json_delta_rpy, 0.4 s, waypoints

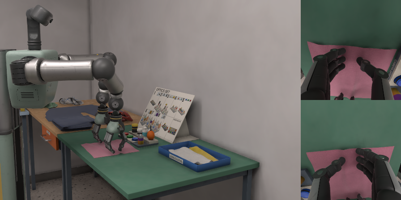R 450 -49 27, -2 -1 -100, -91 -42 2, 27, tips 0 -23 145, 23 21 146, 0 21 146, -23 21 146. L 370 127 29, -1 -1 -100, 91 42 -1, 27, tips 0 24 145, 23 -22 147, 0 -21 146, -23 -21 147. Base. Camera 546 -1745 566, 5 98 -17, 100 -5 0

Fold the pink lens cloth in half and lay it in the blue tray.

{"right": {"position": {"x": -1.8, "y": -0.2, "z": -8.6}, "thumb": {"thumb_x": 0.0, "thumb_y": 0.1, "thumb_z": -0.3}, "index": {"index_x": 0.0, "index_y": -0.4, "index_z": 0.0}, "middle": {"middle_x": 0.0, "middle_y": -0.4, "middle_z": 0.2}, "ring": {"ring_x": 0.0, "ring_y": -0.4, "ring_z": 0.2}}, "left": {"position": {"x": 2.4, "y": 1.2, "z": -10.0}, "rotation": {"roll": 0.0, "pitch": 0.1, "yaw": 0.0}, "thumb": {"thumb_x": 0.0, "thumb_y": 0.4, "thumb_z": 0.0}, "index": {"index_x": 0.0, "index_y": -0.1, "index_z": -0.3}, "middle": {"middle_x": 0.0, "middle_y": -0.4, "middle_z": 0.1}, "ring": {"ring_x": 0.0, "ring_y": 0.2, "ring_z": -0.5}}, "base": {"forward": 0.1, "left": -0.1, "turn_left": 0.0}}
